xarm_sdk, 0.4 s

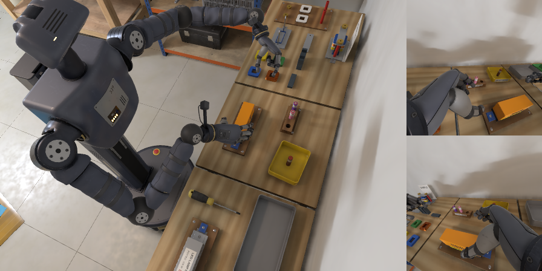R 496 157 168, 2 75 -66, 100 -3 0, 90, tips 15 -5 124, 22 99 126, 4 99 126, -13 100 121, -28 98 106. L 537 421 178, -4 -74 -67, -100 6 0, 32, tips 15 -14 125, 15 -79 126, 6 -43 74, -10 -40 66, -21 -39 60. Base. Camera 668 -363 1080, -27 41 -87, 93 35 -12
right.set_servo_cartesian([496.5, 156.9, 168.0, 179.8, -48.3, 88.6])
right.set_gripper_position(795)
right.move_thumb(14.9, -5.4, 124.2)
right.move_index(21.5, 99.4, 125.6)
right.move_middle(3.7, 99.3, 125.5)
right.move_ring(-13.0, 100.0, 121.5)
right.move_little(-27.8, 98.2, 105.6)
left.set_servo_cartesian([537.2, 420.6, 178.3, -179.6, -47.7, -93.5])
left.set_gripper_position(287)
left.move_thumb(15.3, -13.9, 124.6)
left.move_index(14.9, -79.3, 125.8)
left.move_middle(6.2, -43.2, 74.3)
left.move_ring(-9.7, -40.4, 66.3)
left.move_little(-21.0, -39.0, 59.6)
base.move(0.0, 0.0, 0.0)

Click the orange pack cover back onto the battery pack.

finish()
